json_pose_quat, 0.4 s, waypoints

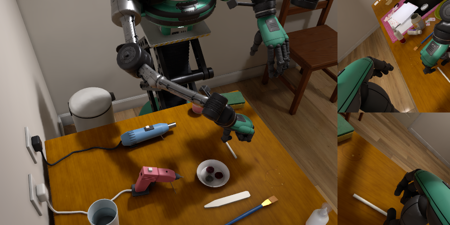R 608 -28 67, 0 -1 -100, 0 100 -1, 14, tips 17 27 106, 17 68 108, 6 44 74, -10 40 67, -21 39 60. L 518 82 284, 0 0 -100, -100 0 0, 96, tips 15 12 123, 21 -106 124, 4 -106 125, -13 -107 122, -28 -104 102. Camera 1167 -467 873, -66 24 -71, 35 94 0
{"right": {"position": [0.608, -0.028, 0.067], "rotation": [0.001, 0.001, 1.000, -0.004], "gripper": 0.014, "thumb": [0.017, 0.027, 0.106], "index": [0.017, 0.068, 0.108], "middle": [0.006, 0.044, 0.074], "ring": [-0.010, 0.040, 0.067], "little": [-0.021, 0.039, 0.060]}, "left": {"position": [0.518, 0.082, 0.284], "rotation": [0.000, 0.707, -0.707, 0.000], "gripper": 0.096, "thumb": [0.015, 0.012, 0.123], "index": [0.021, -0.106, 0.124], "middle": [0.004, -0.106, 0.125], "ring": [-0.013, -0.107, 0.122], "little": [-0.028, -0.104, 0.102]}}

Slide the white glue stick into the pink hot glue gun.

{"right": {"position": [0.607, -0.028, 0.020], "rotation": [0.005, -0.004, 1.000, -0.005], "gripper": 0.012, "thumb": [0.018, 0.028, 0.107], "index": [0.017, 0.065, 0.107], "middle": [0.006, 0.044, 0.075], "ring": [-0.010, 0.041, 0.066]}}
